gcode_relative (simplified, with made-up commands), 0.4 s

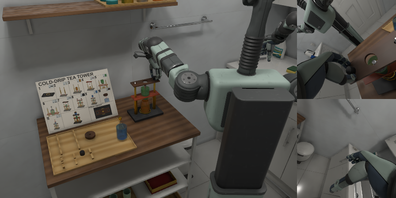R 418 -237 428, 0 0 -100, 100 0 0, 81, tips 13 -10 103, 18 89 104, 3 90 105, -11 90 102. L 526 335 249, 1 1 -100, 76 65 1, 28, tips 13 -19 104, 20 -59 105, 5 -59 106, -8 -34 55. Base. Camera -768 360 879, 85 1 -52, 1 -100 0

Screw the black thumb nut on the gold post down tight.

T2 G91 G1 X1.5 Y-1.3 Z-0.3 A0.0 B0.1 C-4.1 S18.5
T2 M100 (thumb) 0.0 -2.0 0.0
T2 M100 (index) 0.0 2.1 0.0
T2 M100 (middle) 0.0 2.1 -0.9
